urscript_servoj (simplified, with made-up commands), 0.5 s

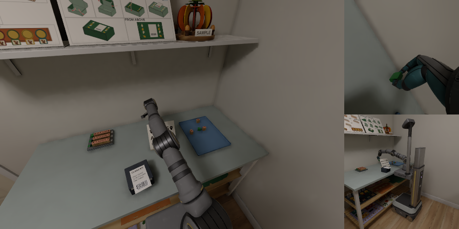R joints -14 63 -29 39 8 45 -1, 720 -8 109, -1 -31 -95, 100 -1 0, 10, tips 14 24 105, 12 55 106, 5 38 52. Torso joints 471. Base. Camera 21 128 676, 74 -28 -62, -36 -93 0
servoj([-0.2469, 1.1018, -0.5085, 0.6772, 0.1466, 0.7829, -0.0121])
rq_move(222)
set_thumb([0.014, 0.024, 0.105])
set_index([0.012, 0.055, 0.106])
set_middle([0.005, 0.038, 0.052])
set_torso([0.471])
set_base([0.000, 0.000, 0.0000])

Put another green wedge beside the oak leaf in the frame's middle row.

servoj([-0.2462, 1.1027, -0.5085, 0.6754, 0.1467, 0.7837, -0.0121])
rq_move(255)
set_thumb([0.015, 0.033, 0.102])
set_index([0.014, 0.045, 0.103])
set_base([0.003, 0.159, -0.0001])
